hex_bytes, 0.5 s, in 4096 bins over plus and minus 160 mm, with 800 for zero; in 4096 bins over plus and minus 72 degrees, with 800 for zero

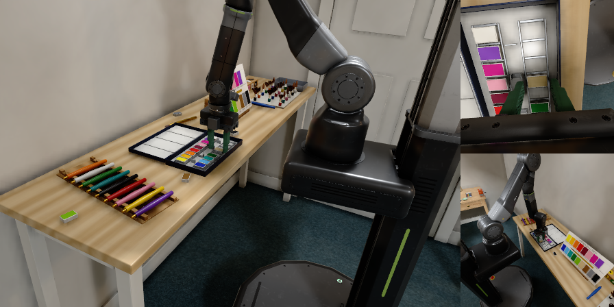R -6 469 976, 2 100 5, 90 0 -43, 41. Base. Camera 497, 3 45 89, 100 -7 0

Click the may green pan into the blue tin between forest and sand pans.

7817CE6BD7FE7F97A1A18800800800
